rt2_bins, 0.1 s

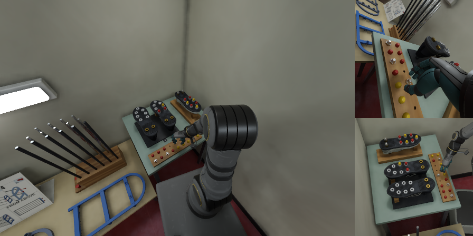R 355 12 862, 0 1 -100, 63 78 1, 25, tips 13 20 104, 20 58 105, 6 58 105. Base. Camera 13 134 1490, 63 -21 -75, -32 -95 0

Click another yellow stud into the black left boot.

0 127 128 126 128 128 128 175 128 128 128 128 128 128 128 128 128 128 128 128
